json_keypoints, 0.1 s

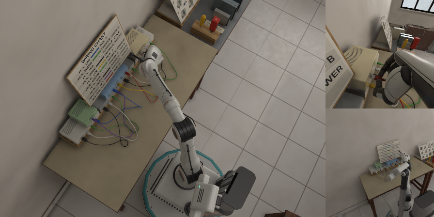R 656 -461 118, 43 -6 -90, -9 -100 3, 1, tips 25 49 154, 26 80 156, 10 64 88, -15 61 79, -31 60 72. Base. Camera 137 379 1973, 12 -31 -94, -86 -52 6
{"arm": {"points": [603.6, -453.9, 225.4, 656.5, -450.9, 117.2, 654.7, -471.9, 117.8], "thumb": [25.1, 49.4, 154.4], "index": [25.9, 79.7, 156.4], "middle": [9.6, 63.9, 88.4], "ring": [-14.7, 60.9, 78.9], "little": [-31.4, 59.7, 71.6]}, "base": [0.0, 0.0, 0.000]}

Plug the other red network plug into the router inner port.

{"arm": {"points": [606.5, -455.1, 225.3, 659.3, -452.6, 117.1, 657.6, -472.5, 117.7], "thumb": [25.4, 55.5, 152.3], "index": [26.4, 73.6, 153.4], "middle": [9.6, 64.0, 88.3], "ring": [-14.3, 61.6, 79.4], "little": [-31.1, 59.6, 71.3]}}
